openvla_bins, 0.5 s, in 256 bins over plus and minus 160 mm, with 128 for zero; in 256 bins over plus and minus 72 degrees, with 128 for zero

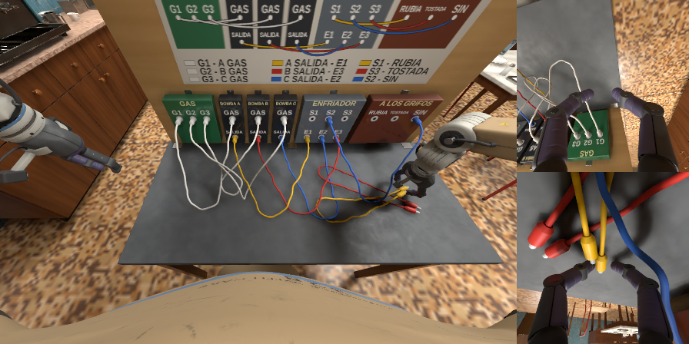R 540 57 637, 33 44 83, -37 -76 54, 23, tips 0 -20 146, 0 20 146. L -362 -10 409, 4 40 91, -99 -14 10, 27, tips 0 22 146, 0 -22 146. Base. Head 0 54. Camera 567, 0 -58 -81

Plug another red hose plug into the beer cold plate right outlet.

123 129 127 128 128 128 48 128 128 128 128 128 128 128 128 128 128 128 128 55 128 128 128 128 128 128 128 128 128 128 128
